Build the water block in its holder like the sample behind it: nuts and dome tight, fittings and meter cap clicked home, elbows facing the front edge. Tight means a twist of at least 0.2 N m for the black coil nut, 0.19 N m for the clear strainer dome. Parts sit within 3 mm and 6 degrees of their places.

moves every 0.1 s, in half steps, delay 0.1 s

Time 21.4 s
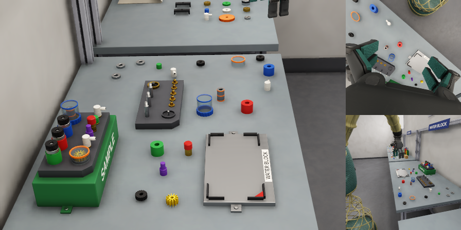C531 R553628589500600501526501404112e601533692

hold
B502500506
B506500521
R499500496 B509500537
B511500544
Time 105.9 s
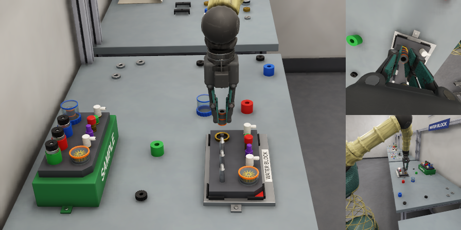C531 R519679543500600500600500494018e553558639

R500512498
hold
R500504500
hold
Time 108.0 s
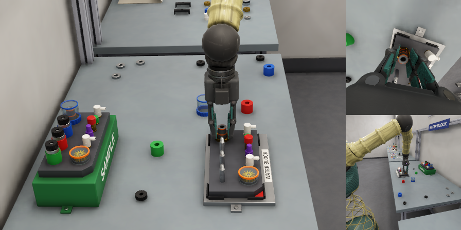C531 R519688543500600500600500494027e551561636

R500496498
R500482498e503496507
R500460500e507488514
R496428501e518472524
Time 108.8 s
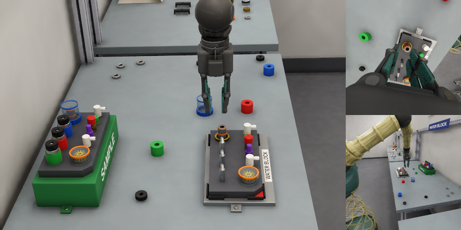C531 R512666543500600500600500494027e555556642

R391526497502502500525e469550471
R391552497e463564462
R399566496
R415572497
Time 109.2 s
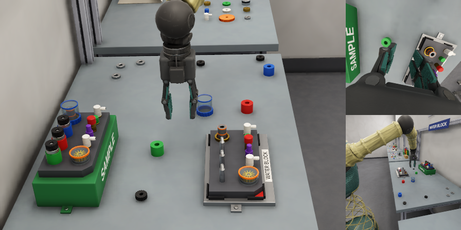C531 R489675542501600500600499493051e548568634

R431568497
R456556497
R478540500
R492524500
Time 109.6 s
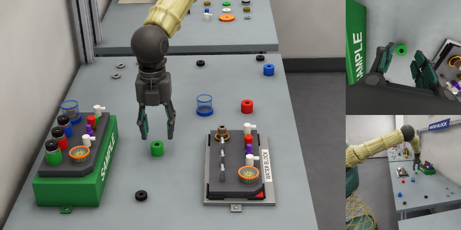C531 R478687541501600500600500493052e544578628

R498516500e495514503
R500508498e497510505
R500504500e500502502
hold
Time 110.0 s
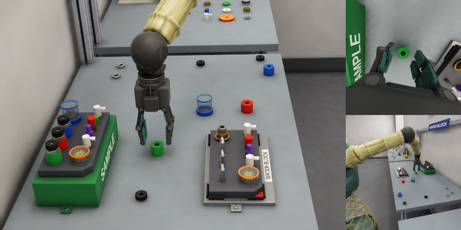C531 R478689542500600500600500493052e543580629

hold
hold
hold
R500512498500500500493
R500526498
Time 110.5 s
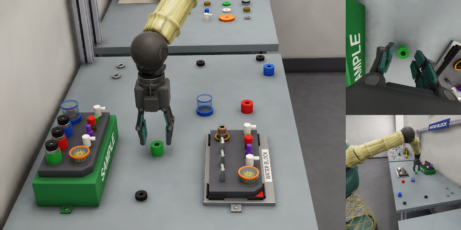C531 R478689541500600500600500493052e543580628

R500532498
R500532500
R502522500
R502510498500500500483
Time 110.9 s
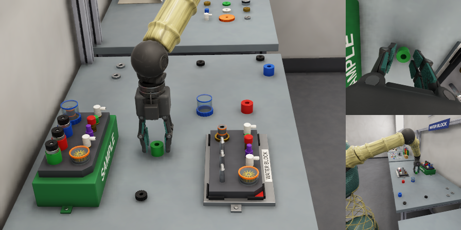C531 R478696541500600500600500493045e542583627

R500502498500498500500
hold
R500500500500498500500
hold
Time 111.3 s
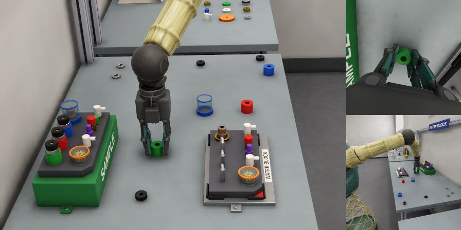C531 R478697541500600500600500494031e542584627

hold
R510476490
R524450474
R545434450e515460487
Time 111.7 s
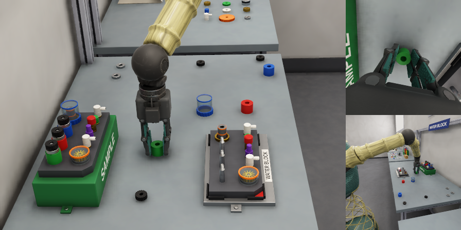C531 R479694540500600500600500494031e543580626

R567434430500500500500e517458475
R576440417e520454461
R579448412e520460451
R581456412
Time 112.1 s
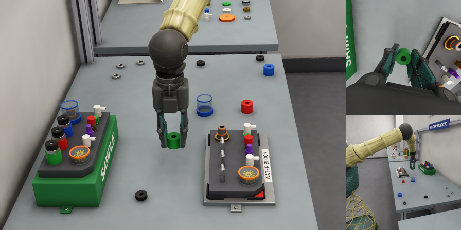C531 R493680524499600500600501494031e547571618

R581462412
R576468417
R567480428e516486450
R547496448498502500500
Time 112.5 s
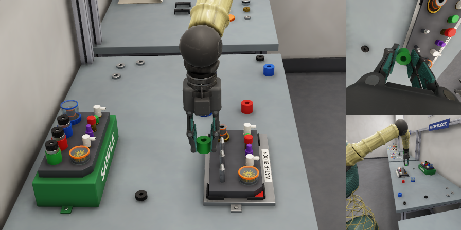C531 R512672504499600501600501494031e552564606

R529510469
R513512486
R503508496
R500504500
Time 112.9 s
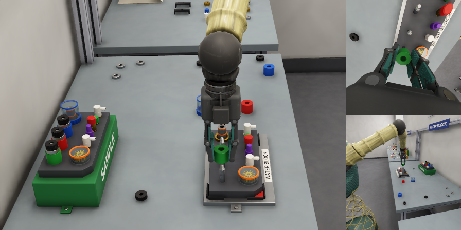C531 R516674500500600500600500493031e553565602

R500504500
hold
hold
hold
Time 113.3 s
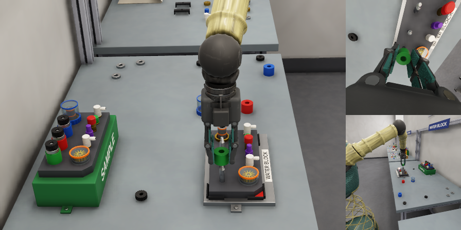C531 R516675500500600500600500493031e553565602

R502502500
R502506500
R502514500
R502518500
R502524498
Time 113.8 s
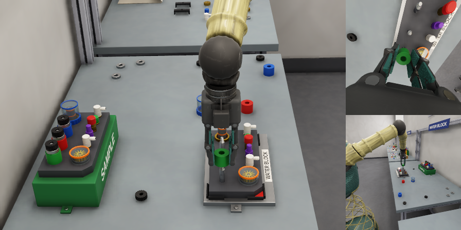C531 R516677500500600500600500493031e552566601

R500530498
R500534500
R500532500e491520496
R500528500
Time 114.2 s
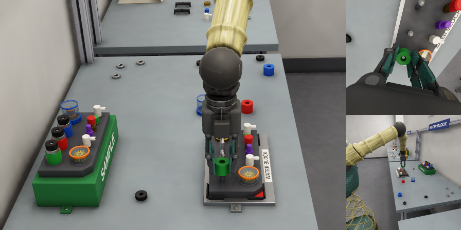C531 R516685500500600500600500493031e551570600

R500526500
R502518500
R502508500
R500502500
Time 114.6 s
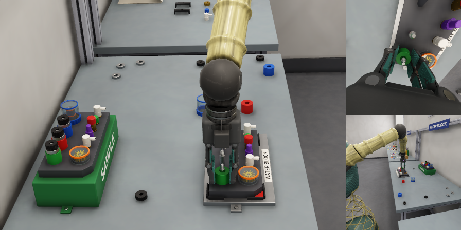C531 R516689500500600500600500493031e550572599

hold
hold
R500500500
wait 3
R500500500500500500510
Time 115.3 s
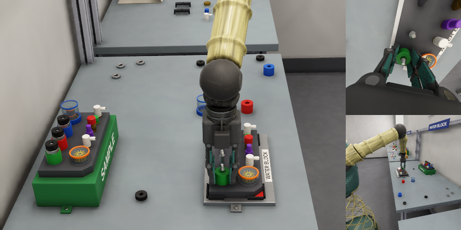C531 R516689500500600500600500493031e550572599

R500500500500500500508
hold
hold
R500492500
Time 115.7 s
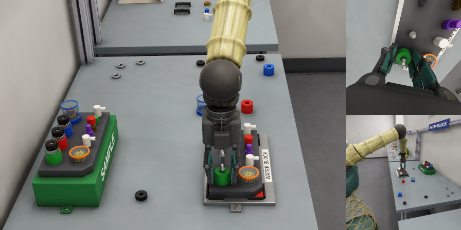C531 R516689500500600500600500493039e550572599

R500476500
R502458502
R503442505
R508438522e510464533
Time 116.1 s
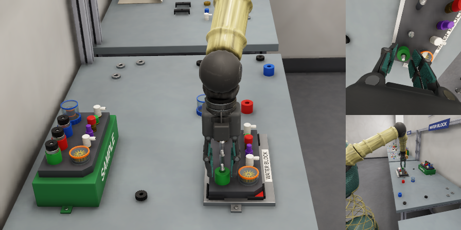C531 R516681500500600499600500493040e552567601

R517450556e508460561
R525468591e508458585
R529484610e509460598
R534496617e510464602
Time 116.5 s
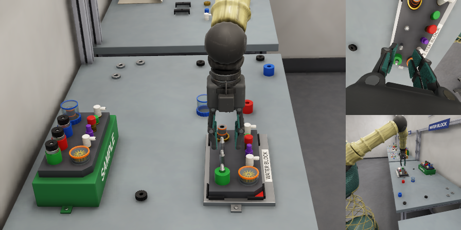C531 R521673518499600499600501493039e554558618

R535504619e512472602
R533508619502500498512e517478601
R533514619e517484599
R535516619
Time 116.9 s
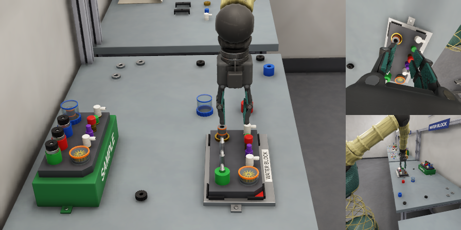C531 R528675544499600500600501493051e557552641

R533518619
R533522619e525498601
R534526617e524506603
R531530612
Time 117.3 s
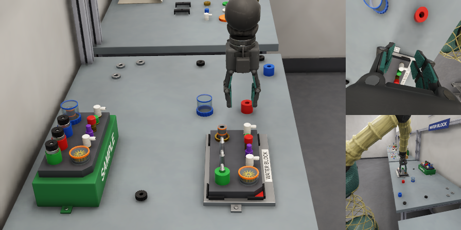C531 R535680570499600500600501493052e563551663

R527530599
R523530578
R517528550e508516540
R509522526e500514522
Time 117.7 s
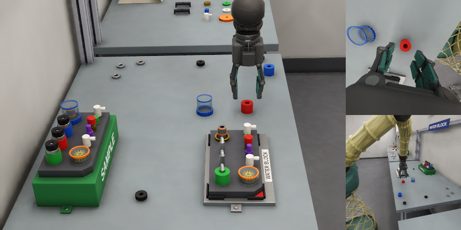C531 R540686587499600500600501493052e567553677

R502518511e495508503
R500510502e495502495
R500506498e497502495
Re498500498
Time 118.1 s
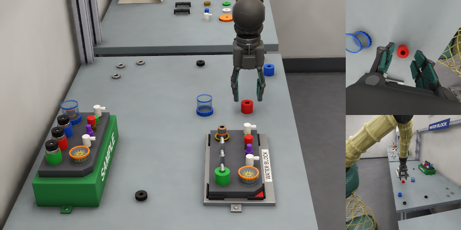C531 R540689588500600500600500493052e566555677

hold
hold
hold
R500512500500500500494
R498524502
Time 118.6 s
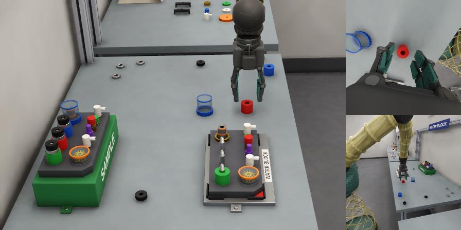C531 R540690588500600500600500493051e566555677

R497532504
R500530502
R500520500
R500510500500500500482
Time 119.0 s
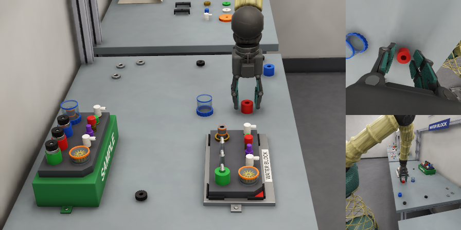C531 R539696589500600500600500493046e563557674

R502504498500498500500
hold
R502502500500498500500
hold
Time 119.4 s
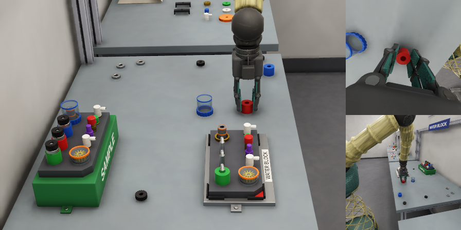C531 R540696589500600500600500495032e563557674

hold
R496482487
R492462470
R481448439500500500500e496486469
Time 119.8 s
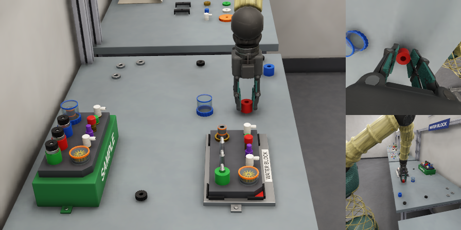C531 R539693586500600500600500495032e563555673

R473446411
R468454396
R467460391e480494418
R467462389e480500418
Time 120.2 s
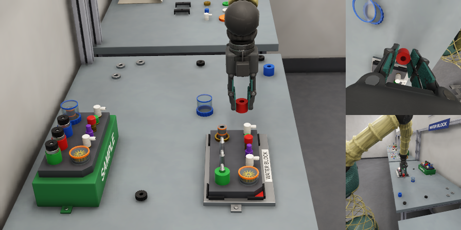C531 R532682565500600501600500495032e560553657

R467464389e480502415
R465468389e483504413
R465472387e485508411
R465474387498502502500e485512409
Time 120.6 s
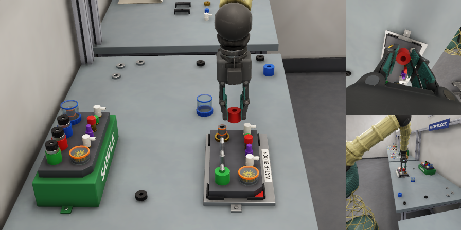C531 R525675540500600500600500495032e556554637

R467478389e487516410
R469486400e489520414
R474494413e492522425
R481502439e494518448
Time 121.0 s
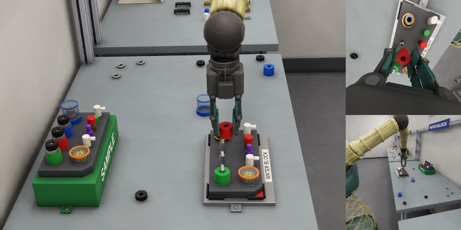C531 R519672518500600500600500494032e553558619

R489510465
R493510484
R499510496500500500500
hold
